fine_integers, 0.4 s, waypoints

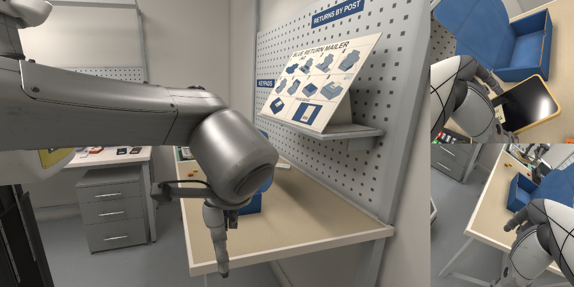R 524 -399 140, 0 0 -100, 17 99 0, 67, tips 9 -6 134, 16 107 135, 7 47 80, -11 43 72. L 617 200 123, 1 -1 -100, -61 79 -1, 45, tips 11 -7 134, 16 -88 135, 7 -48 68, -11 -47 60. Base. Camera 453 -728 425, 20 94 -28, 98 -21 -2
52404,-39893,13989,-2702,-31292,47,6694,936,-598,13360,1649,10749,13537,678,4683,8043,-1056,4324,7156,61715,20023,12256,-10098,29703,-114,4518,1141,-676,13388,1645,-8794,13542,707,-4835,6776,-1082,-4695,6012,0,0,0

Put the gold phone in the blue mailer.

52332,-39920,13966,-2703,-31292,41,6670,926,-556,13321,1654,10751,13536,678,4711,7980,-1058,4352,7103,62807,9261,12277,-16719,26582,-172,2975,1229,-2904,13194,1805,-6730,13247,708,-4813,6750,-1081,-4703,6015,-22,7,0
